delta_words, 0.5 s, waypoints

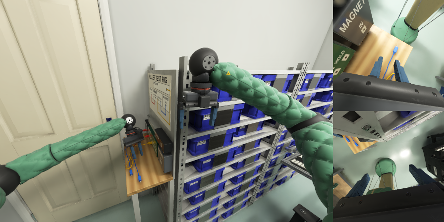R 114 188 377, 0 100 0, 99 0 16, 110. L -165 466 524, 30 88 -38, -78 0 -62, 32. Camera 1456, 0 34 94, 100 0 0

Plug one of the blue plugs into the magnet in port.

R right 0 tipaway 0 L right 8 down 47 near 55 tipnear 1 cw 13
